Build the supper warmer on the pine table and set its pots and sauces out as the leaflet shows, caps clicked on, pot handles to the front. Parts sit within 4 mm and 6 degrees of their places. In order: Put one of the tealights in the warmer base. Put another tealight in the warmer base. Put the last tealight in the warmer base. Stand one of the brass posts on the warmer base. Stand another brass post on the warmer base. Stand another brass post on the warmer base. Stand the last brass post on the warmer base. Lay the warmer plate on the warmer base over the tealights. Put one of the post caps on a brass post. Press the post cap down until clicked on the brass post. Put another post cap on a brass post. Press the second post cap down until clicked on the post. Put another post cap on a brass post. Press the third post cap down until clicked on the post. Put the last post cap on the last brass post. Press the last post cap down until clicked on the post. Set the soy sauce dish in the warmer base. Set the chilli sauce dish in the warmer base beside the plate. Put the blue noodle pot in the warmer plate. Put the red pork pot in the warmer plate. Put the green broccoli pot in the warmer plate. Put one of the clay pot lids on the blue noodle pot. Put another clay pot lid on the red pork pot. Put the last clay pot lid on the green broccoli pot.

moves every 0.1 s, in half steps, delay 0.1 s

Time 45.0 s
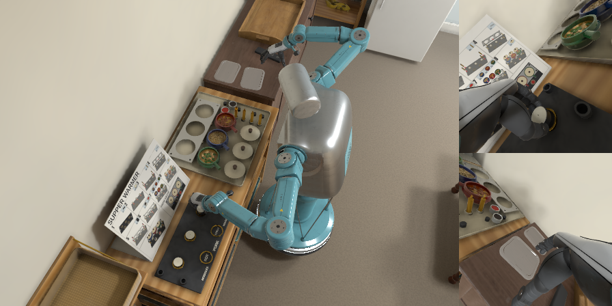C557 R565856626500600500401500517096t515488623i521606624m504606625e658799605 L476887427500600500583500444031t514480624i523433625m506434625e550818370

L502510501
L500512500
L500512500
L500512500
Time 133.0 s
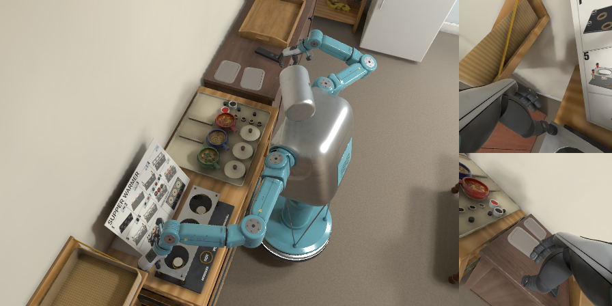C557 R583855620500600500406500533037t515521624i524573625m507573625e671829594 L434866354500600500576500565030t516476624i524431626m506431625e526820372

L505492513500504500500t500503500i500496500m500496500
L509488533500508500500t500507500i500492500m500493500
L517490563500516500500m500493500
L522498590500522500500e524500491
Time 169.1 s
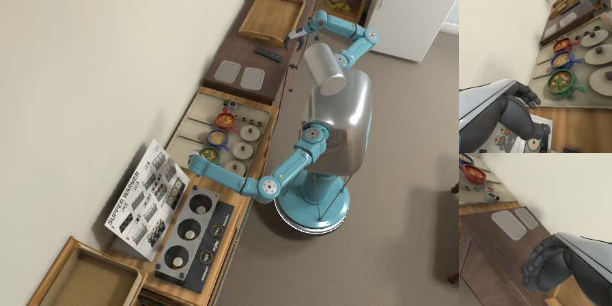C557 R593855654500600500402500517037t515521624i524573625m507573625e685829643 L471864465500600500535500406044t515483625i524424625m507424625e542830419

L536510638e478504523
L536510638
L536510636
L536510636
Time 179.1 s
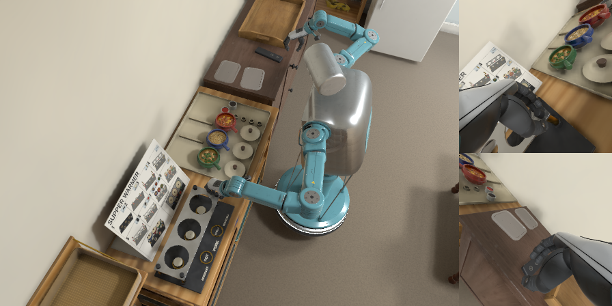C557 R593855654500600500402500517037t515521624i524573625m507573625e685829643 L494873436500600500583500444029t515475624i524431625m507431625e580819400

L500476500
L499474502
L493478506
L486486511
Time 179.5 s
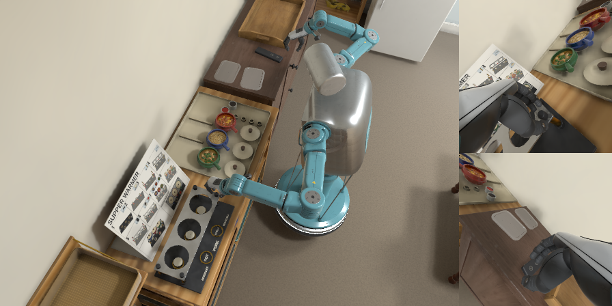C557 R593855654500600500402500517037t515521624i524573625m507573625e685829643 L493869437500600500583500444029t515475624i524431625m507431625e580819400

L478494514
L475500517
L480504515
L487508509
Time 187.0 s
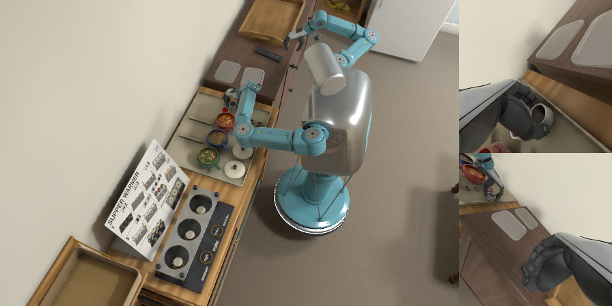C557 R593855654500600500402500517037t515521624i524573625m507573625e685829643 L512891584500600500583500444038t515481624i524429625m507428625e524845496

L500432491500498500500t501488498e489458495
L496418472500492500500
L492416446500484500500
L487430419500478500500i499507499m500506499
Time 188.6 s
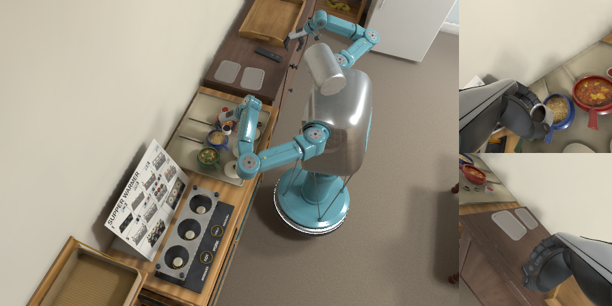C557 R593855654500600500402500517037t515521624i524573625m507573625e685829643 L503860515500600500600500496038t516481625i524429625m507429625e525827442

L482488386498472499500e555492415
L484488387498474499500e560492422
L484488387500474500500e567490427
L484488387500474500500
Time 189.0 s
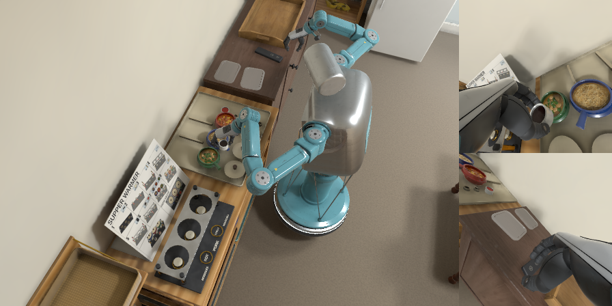C557 R593855654500600500402500517037t515521624i524573625m507573625e685829643 L499858491500600500599500515037t515481624i524429626m507428625e537825424

L482488386500474500500
L483490384498474499500
L482488386498474499500
L484488387500474500500
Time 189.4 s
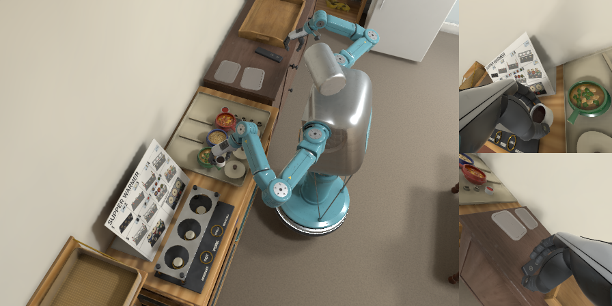C557 R593855654500600500402500517037t515521624i524573625m507573625e685829643 L496855467500600501594500533037t515481624i524429626m507428625e552823411

L484488387500474500500
L485488385497474501500
L482488386497474501500
L484488387500474500500
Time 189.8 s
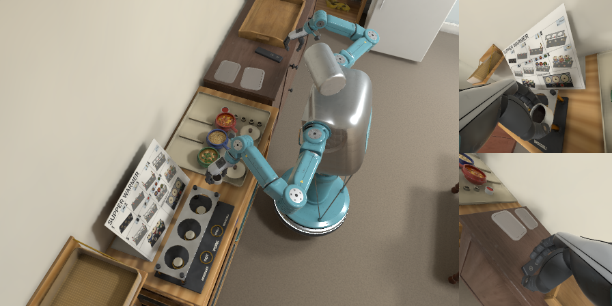C557 R593855654500600500402500517037t515521624i524573625m507573625e685829643 L493853443500600500586500550037t515481624i524429626m507428625e565822404

L484488387500474500500
L485488385499474502500
L483488384497474501500e513504495
L482486386497474501500t501487498m499507498
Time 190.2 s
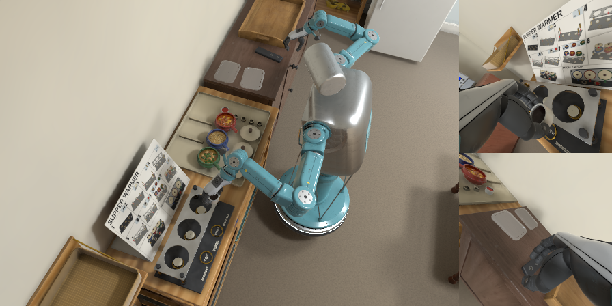C557 R593855654500600500402500517037t515521624i524573625m507573625e685829643 L490851422501600501577499564037t515481624i524429626m507428625e572820402

L484488387500474500500
L484488387500474500500
L484492387497474501500
L482508390497474501500
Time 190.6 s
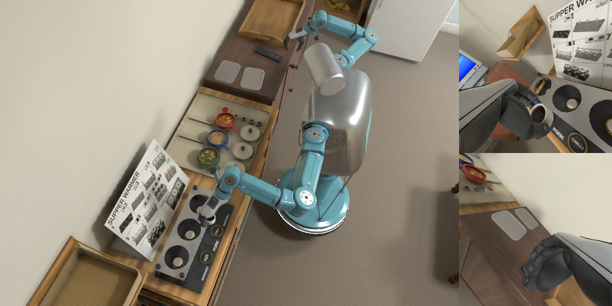C557 R593855654500600500402500517037t515521624i524573625m507573625e685830643 L487848395501600501562499579037t515481624i524429626m506429625e571821402

L484530400497478501500
L489566433497486501500
L494596471
L497612492
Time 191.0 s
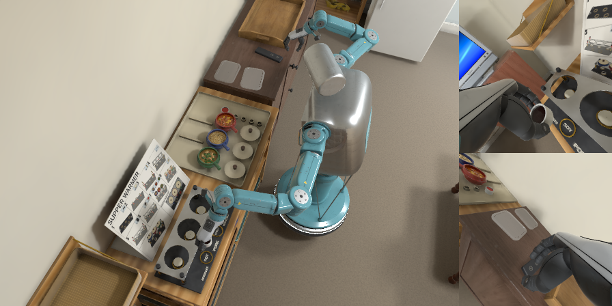C557 R593855654500600500402500517037t515521624i524573625m507573625e685830643 L484854375501600500549499587037t515481624i524429626m506429625e568822403

L500610500
L501598503
L502580501
L500558500
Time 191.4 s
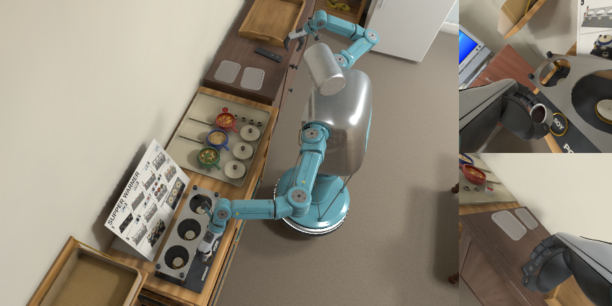C557 R593855654500600500402500517037t515521624i524573625m507573625e685830643 L484874374500600500549500587037t515481624i524429626m506429625e569822402

L500540500
L499522502
hold
hold
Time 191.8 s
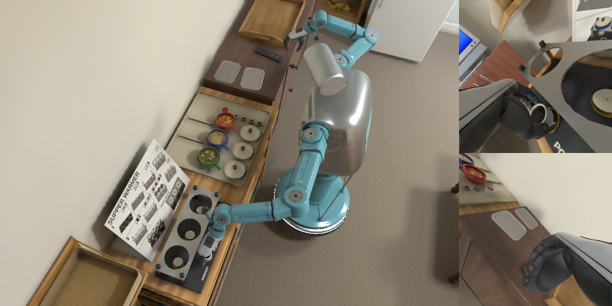C557 R593855654500600500402500517037t515521624i524573625m507573625e685830643 L484886374500600500549500587037t515481624i524429626m506429625e568823403

hold
L500502500
L499506502
L499510502
L499512502
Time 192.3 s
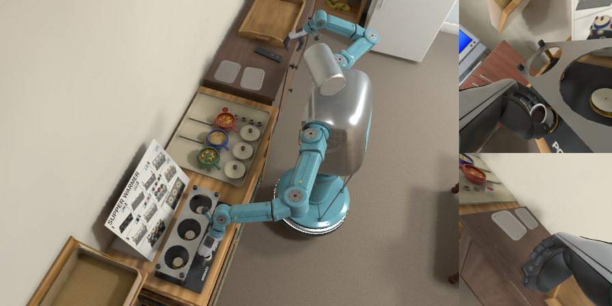C557 R593855654500600500402500517037t515521624i524573625m507573625e685830643 L484886374500600500549500587037t515481624i524429626m506429625e568823403

L500512500
L500510500
L500510500
L500510500
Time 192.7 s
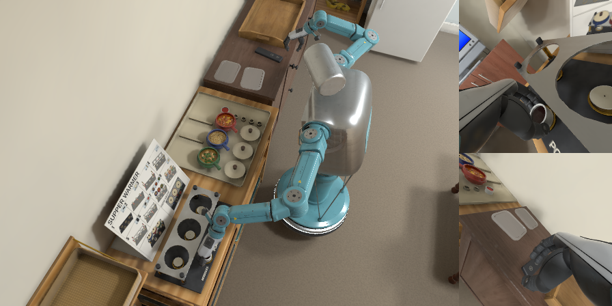C557 R593855654500600500402500517037t515521624i524573625m507573625e685830643 L484889375500600500549500587037t515481624i524429626m506429625e567824403

L500512500
hold
L500500500
hold
hold
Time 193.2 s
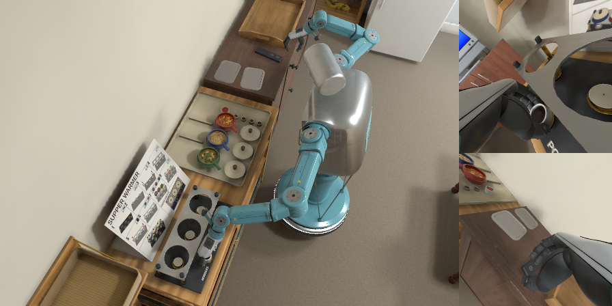C557 R593855654500600500402500517037t515521624i524573625m507573625e685830643 L484890375500600500549500587037t515481624i524429625m506429625e567824403

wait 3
L501500498t500488498m500506498
L501498498t500494499i500503499m500503499
Lt500501500i500499500m500499500
L500496500t500501500
L500494500t500501500i500498500m500498500
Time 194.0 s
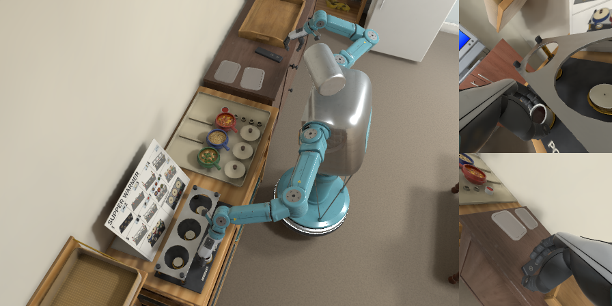C557 R593855654500600500402500517037t515521624i524573625m507573625e685830643 L484890374500600500549500587040t515483624i524428625m506428625e567824403

L500490500t500502500i500498500m500498500
L500486500t500504500i500496500m500496500
L499482502t500509500i500490500m500490500
L499476502t500513500i500485500m500485500
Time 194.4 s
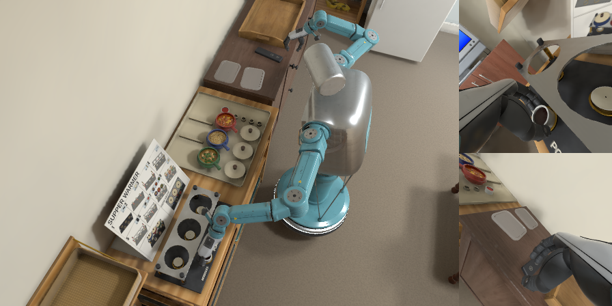C557 R593855654500600500402500517037t515521624i524573625m507573625e685830643 L484888374500600500549500587046t515485625i524425625m506425625e568824403

L500468500t500510500i500487500m500487500
L500450500
L500432500
L500404504
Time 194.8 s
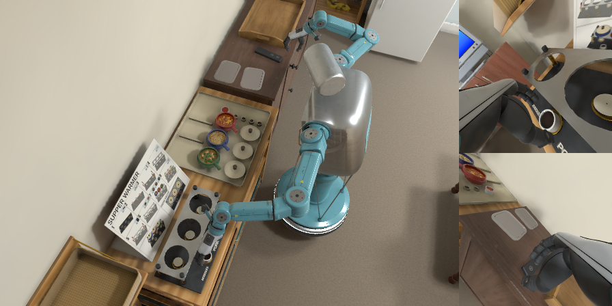C557 R593855654500600500402500517037t515521624i524573625m507573625e685830643 L484879374500600500549500587071t515496625i524411626m506411625e569823403

L501392518500502500500
L506418562500506500500m501500500
L511458611501512498500
L511486637501514498500
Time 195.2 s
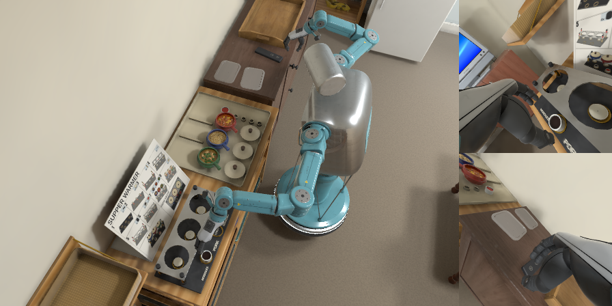C557 R593855654500600500402500517037t515521624i524573625m507573625e685830643 L485861383500600500552501586072t515497625i524410626m506410625e570821402

L513498643501514498500
L515502644501514498500
L514504645503514499500
L513504647503516499500
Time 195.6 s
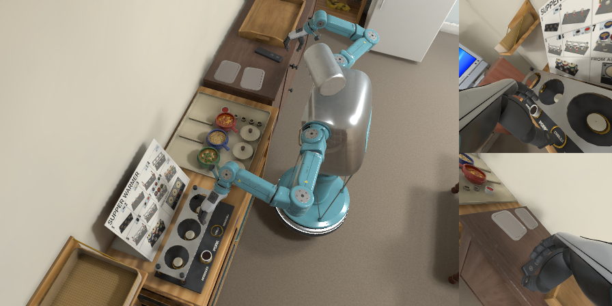C557 R593855654500600500402500517037t515521624i524573625m507573625e685830643 L487860412500600499560501580072t515497625i524410626m507410625e570820402

L514504645501516498500
L514504645501514498500
L513504647501514498500e417524545
L513504647503516499500
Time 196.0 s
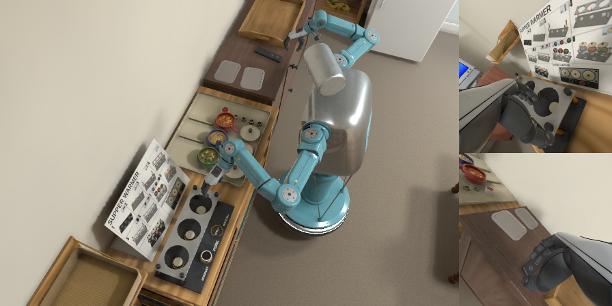C557 R593855654500600500402500517037t515521624i524573625m507573625e685830643 L490860442500600499568501573072t515497625i524410626m507410625e559825407

L514502645503516499500
L515504644501514498500e412502576
L515502644500514500500e417472585
L513498643500514500500e424456593
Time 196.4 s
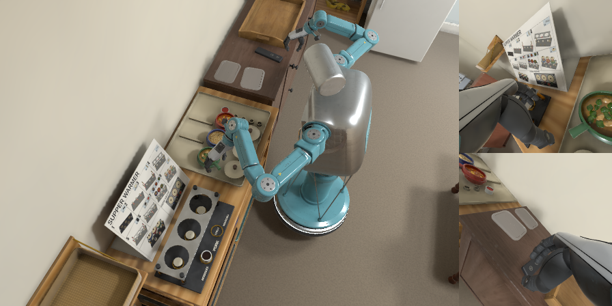C557 R593855654500600500402500517037t515521624i524573625m507573625e685830643 L492861472500600500575500566072t515497625i524410626m507410625e540828420

L513500643501516498500e432454605
L513502643501516498500e441450614
L515502644502514501500e454438620
L516500642502514501500e469428620
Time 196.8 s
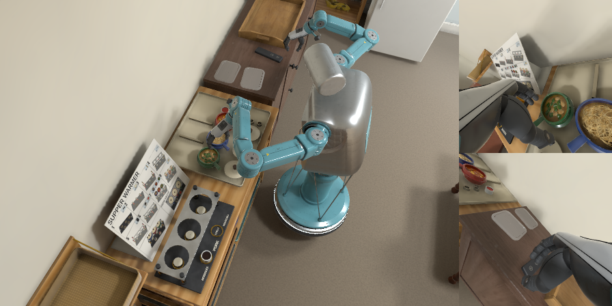C557 R593855654500600500402500517037t515521624i524573625m507573625e685829643 L495861498500600499581500558072t515497625i524410626m507410625e525818441

L514498641502514501500e481438628
L514498641500516500500e489464629
L513502643501516498500e496488633
L515508644503516499500e505502628
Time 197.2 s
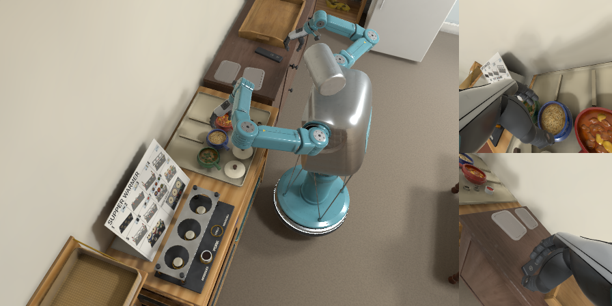C557 R593855654500600500402500517037t515521624i524573625m507573625e685829643 L498861532500600499588500548072t515497625i524410626m507410625e520806468

L516516642502514501500e513516625
L514532636502516501500e522524620
L512550627502514501500e529534615
L509568599502510501500e526548587
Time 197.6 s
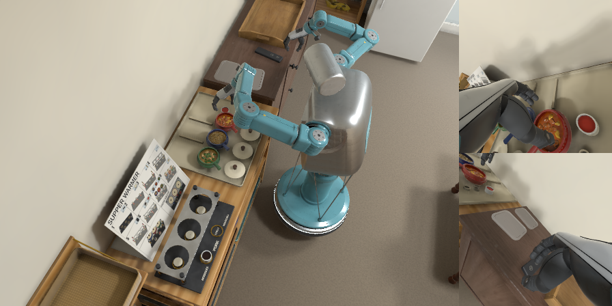C557 R593855654500600500402500517037t515521624i524573625m507573625e685830643 L500864557501600499592500540072t515497625i524410626m507410625e522809495

L507580567502506501500e517570559
L502572534502504501500e507572528
L501554512e501560507
L499528502e498534499
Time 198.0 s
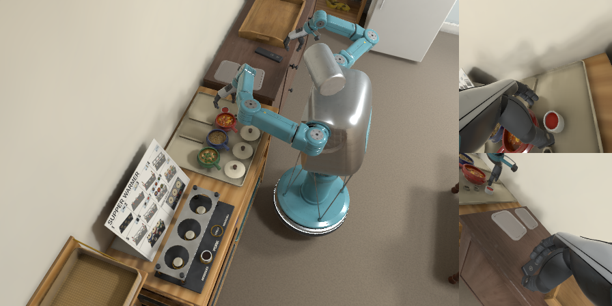C557 R593855654500600500402500517037t515521624i524573625m507573625e685830643 L502880573501600499594500535072t515497625i524410626m507410625e527821510

hold
L498502499
hold
hold
L503506499t500496500i500504500m500505500
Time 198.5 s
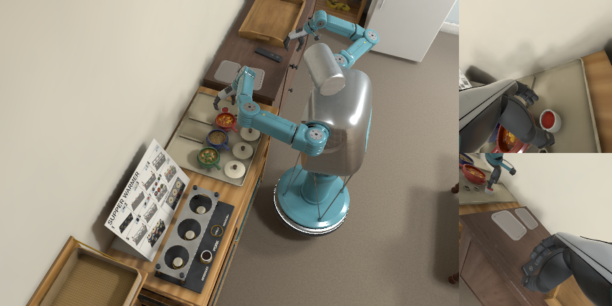C557 R593855654500600500402500517037t515521624i524573625m507573625e685830643 L501882573500600500594500535072t515497625i524410626m507410625e526825509

L503512499
L503522499t500496500i500504500m500505500e501522498
L503530499t500496500i500505500m500505500e501534498
L501534498t500496500m500505500e501534498
